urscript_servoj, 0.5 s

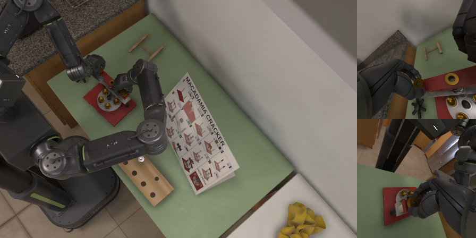R joints 97 32 -110 94 134 -70 -91, 430 -65 169, 0 0 -100, -76 65 0, 24, tips 12 21 105, 20 58 106, 6 58 105, -8 34 55, -18 33 50. L joints 122 12 -132 129 70 -74 146, 419 78 167, 0 0 -100, -87 -49 0, 23, tips 13 -21 105, 20 -56 106, 5 -57 105, -8 -34 55, -18 -33 50. Torso joints 740. Base. Camera 155 -612 1550, 25 21 -94, 74 -67 4
servoj([1.7000, 0.5500, -1.9169, 1.6381, 2.3394, -1.2281, -1.5928]) # right
rq_move(178) # right
set_thumb([0.012, 0.021, 0.105]) # right
set_index([0.020, 0.058, 0.106]) # right
set_middle([0.006, 0.058, 0.105]) # right
set_ring([-0.008, 0.034, 0.055]) # right
set_little([-0.018, 0.033, 0.050]) # right
servoj([2.1326, 0.2140, -2.3002, 2.2529, 1.2165, -1.2933, 2.5500]) # left
rq_move(181) # left
set_thumb([0.013, -0.021, 0.105]) # left
set_index([0.020, -0.056, 0.106]) # left
set_middle([0.005, -0.057, 0.105]) # left
set_ring([-0.008, -0.034, 0.055]) # left
set_little([-0.018, -0.033, 0.050]) # left
set_torso([0.740])
set_base([0.000, 0.000, 0.0000])

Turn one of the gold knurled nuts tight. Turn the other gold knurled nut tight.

servoj([2.0542, 0.6536, -2.3551, 2.0561, 1.9992, -0.3643, -0.3931]) # right
rq_move(232) # right
set_thumb([0.014, 0.036, 0.100]) # right
set_index([0.019, 0.048, 0.103]) # right
set_middle([0.005, 0.047, 0.102]) # right
set_ring([-0.008, 0.034, 0.051]) # right
set_little([-0.018, 0.033, 0.047]) # right
servoj([2.0702, 0.6590, -2.3380, 2.3534, 0.7521, -0.7855, 1.5289]) # left
rq_move(235) # left
set_thumb([0.013, -0.035, 0.100]) # left
set_index([0.019, -0.049, 0.103]) # left
set_middle([0.005, -0.052, 0.103]) # left
set_ring([-0.008, -0.034, 0.051]) # left
set_little([-0.017, -0.033, 0.046]) # left
set_base([0.000, 0.000, -0.0004])
